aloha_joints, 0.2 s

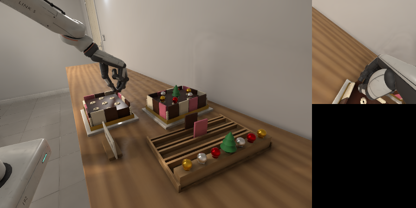R joints -46 1 120 -48 38 53, 476 348 897, -1 1 -100, 98 19 0, 2, tips 22 54 176, 34 77 178, 9 77 178, -15 61 80, -31 60 73. Torso joints 395. Camera 438 -406 1121, 27 87 -41, 94 -33 -6
[-0.799, 0.016, 2.101, -0.836, 0.663, 0.923, 0.01, 0.022, 0.054, 0.176, 0.034, 0.077, 0.178, 0.009, 0.077, 0.178, -0.015, 0.061, 0.080, -0.031, 0.060, 0.073, 0.395]

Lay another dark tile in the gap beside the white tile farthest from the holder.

[-0.800, 0.028, 2.114, -0.859, 0.639, 0.963, 0.00, 0.023, 0.063, 0.174, 0.033, 0.073, 0.177, 0.008, 0.073, 0.176, -0.015, 0.061, 0.079, -0.030, 0.059, 0.073, 0.395]
